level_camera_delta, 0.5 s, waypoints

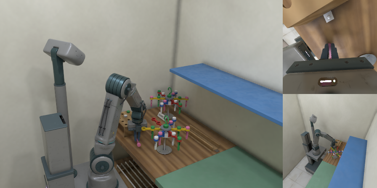R 0 905 1381, 0 100 0, 98 0 20, 7. Base. Camera 934, 1 40 92, 100 -3 0

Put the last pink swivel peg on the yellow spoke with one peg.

R509494521500426500493 B500500500
